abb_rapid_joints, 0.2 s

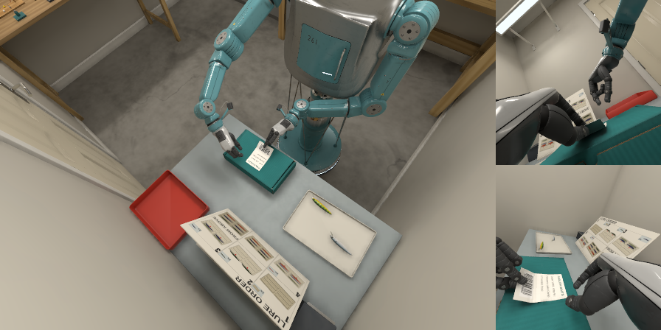R joints 64 18 -65 45 108 -55 -39, 573 -65 117, -24 37 -90, 64 75 14, 8, tips 16 30 124, 15 63 125, 7 44 74. L joints 12 6 -57 87 99 55 -74, 478 -3 93, 79 -15 -59, -61 -16 -77, 0, tips 15 -38 124, 17 -48 125, 6 -45 63. Torso joints 407. Base. Camera 847 320 1005, -25 -33 -91, -63 77 -11
T_ROB_R: MoveAbsJ [63.9,18.2,-64.9,45.5,108.0,-54.8,-38.8], vmax, fine, tool0;
T_ROB_R: g_MoveTo 8.1;
T_ROB_R: Set_thumb [15.5,30.3,124.3];
T_ROB_R: Set_index [15.2,62.9,125.1];
T_ROB_R: Set_middle [6.5,43.9,74.0];
T_ROB_L: MoveAbsJ [12.0,6.4,-57.2,87.1,98.7,54.9,-73.6], vmax, fine, tool0;
T_ROB_L: g_MoveTo 0.0;
T_ROB_L: Set_thumb [15.4,-38.3,123.7];
T_ROB_L: Set_index [17.4,-48.5,124.6];
T_ROB_L: Set_middle [6.3,-44.7,62.7];
Set_torso [406.6];
Set_base [0.0,0.0,0.0];

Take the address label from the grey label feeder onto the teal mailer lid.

T_ROB_R: MoveAbsJ [63.9,18.1,-64.9,45.5,108.0,-54.7,-38.6], vmax, fine, tool0;
T_ROB_R: g_MoveTo 8.0;
T_ROB_R: Set_thumb [15.5,29.9,124.4];
T_ROB_R: Set_index [15.0,63.3,125.2];
T_ROB_R: Set_middle [6.5,43.7,73.8];
T_ROB_L: MoveAbsJ [12.0,6.4,-57.2,87.0,98.7,54.8,-73.6], vmax, fine, tool0;
T_ROB_L: Set_thumb [18.9,-50.2,119.4];
T_ROB_L: Set_index [18.5,-44.1,122.5];
T_ROB_L: Set_middle [6.3,-44.3,62.9];
Set_base [0.2,0.2,0.0];
